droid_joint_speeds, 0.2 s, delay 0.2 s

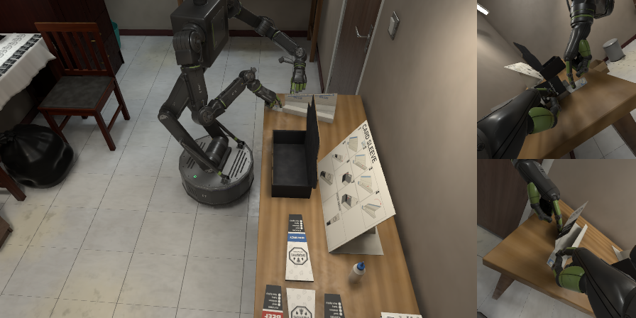R joints 14 23 -57 120 -5 -82 54, 364 -39 806, 2 3 -100, 99 15 3, 0, tips 33 78 94, 29 110 121, 5 40 64, -10 37 59, -22 37 54. L joints 39 38 -58 79 111 -48 -76, 475 88 815, 6 -37 -93, -16 91 -38, 0, tips 33 -78 95, 29 -112 121, 5 -40 64, -10 -38 59, -22 -38 54. Torso joints 462. Base. Camera 666 -1369 1901, -23 63 -74, 95 31 -3

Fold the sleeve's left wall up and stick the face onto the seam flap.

[0.00, 0.00, 0.00, 0.00, 0.00, 0.00, 0.00, 1.00, 0.000, 0.000, 0.000, -0.005, -0.008, 0.002, 0.000, 0.000, 0.000, 0.000, 0.000, 0.000, 0.000, 0.000, 0.000, 0.09, -0.22, -0.01, -0.24, -0.02, -0.03, -0.01, 1.00, 0.000, 0.000, 0.000, 0.000, 0.000, 0.000, 0.000, 0.000, 0.000, 0.000, 0.000, 0.000, 0.000, 0.000, 0.000, 0.000, 0.000, 0.000, 0.00]
